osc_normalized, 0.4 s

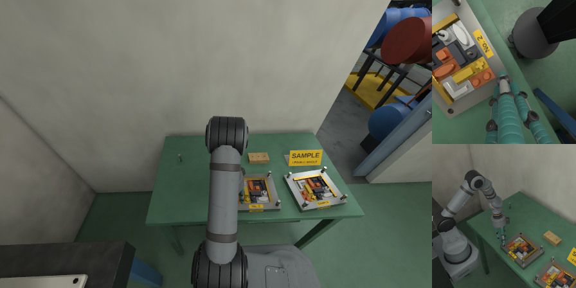R 393 47 920, -8 -24 -97, -97 -21 13, 24. Base. Camera 21 166 1695, 70 -3 -72, -4 -100 0

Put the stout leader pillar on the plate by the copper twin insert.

[0.002, 0.002, -0.012, 0.000, 0.000, 0.000, 0.86, 0.000, 0.000, 0.000]
